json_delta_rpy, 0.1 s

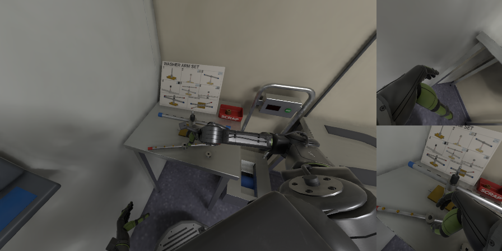R 451 -197 909, 19 35 -92, 86 -50 -1, 44, tips 15 18 124, 24 77 125, 6 77 125, -10 40 66, -22 39 60. L 320 131 686, 51 -76 -41, -75 -62 23, 96, tips 15 12 123, 21 -106 124, 4 -106 125, -13 -107 122, -28 -104 102. Base. Head -24 45. Camera 94 -35 1415, 64 -29 -71, -41 -91 0

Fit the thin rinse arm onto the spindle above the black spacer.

{"right": {"position": {"x": 1.2, "y": 2.4, "z": -6.8}, "rotation": {"roll": 0.0, "pitch": 0.0, "yaw": 0.3}}}
